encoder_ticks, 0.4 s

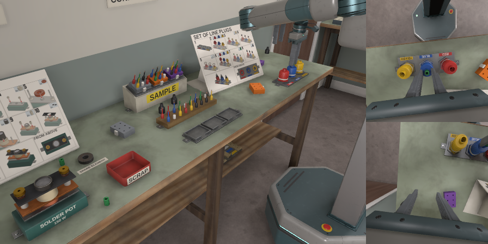R joints 80 52 -91 103 -98 83 -128, 590 -319 131, -1 0 -100, 0 100 0, 62. L joints 72 -2 -96 108 71 -91 113, 390 -136 90, 0 1 -100, -4 100 1, 28. Torso joints 777. Base. Camera -267 1393 651, 60 -62 -52, -72 -70 0
2954,2641,1017,3222,929,2993,588,62,2869,2023,956,3272,2860,1015,3332,28,777,0,0,2048

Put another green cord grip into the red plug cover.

2954,2641,1017,3222,929,2993,588,62,2879,2028,968,3287,2873,1005,3338,28,777,0,0,2048
